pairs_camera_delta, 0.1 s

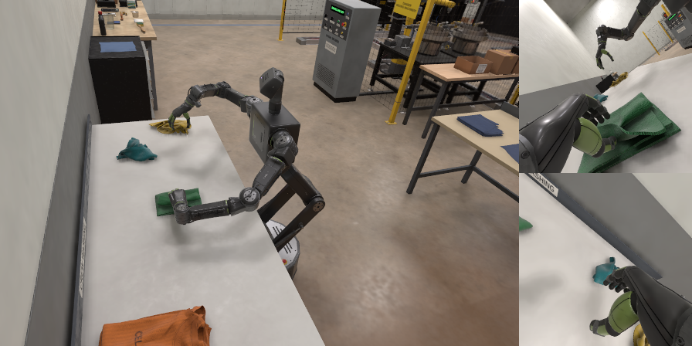R -449 -262 1996, -8 81 57, -94 14 -33, 70, tips 15 4 124, 21 89 125, 4 89 126, -13 90 122, -28 91 108. L -384 137 1709, -25 30 92, 20 95 -25, 34, tips 15 -23 125, 21 -72 126, 4 -71 125, -13 -72 122, -28 -74 109. Base. Camera 2001, 8 -81 -58

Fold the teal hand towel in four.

R: position x=+0 y=+0 z=+0 grip=-1 thumb thumb_x=+0 thumb_y=-1 thumb_z=+0 index index_x=+0 index_y=-1 index_z=+0 middle middle_x=+0 middle_y=-1 middle_z=+0 ring ring_x=+0 ring_y=+0 ring_z=+0 little little_x=+0 little_y=-1 little_z=+0 | L: position x=+4 y=+0 z=-11 rotation rx=-5.3 ry=+0.5 rz=-1.4 grip=+6 thumb thumb_x=+0 thumb_y=+5 thumb_z=+0 index index_x=+0 index_y=-4 index_z=+0 middle middle_x=+0 middle_y=-4 middle_z=+0 ring ring_x=+0 ring_y=-3 ring_z=+0 little little_x=+0 little_y=-4 little_z=+0 | base forward=+0 left=+0 turn_left=+0.0
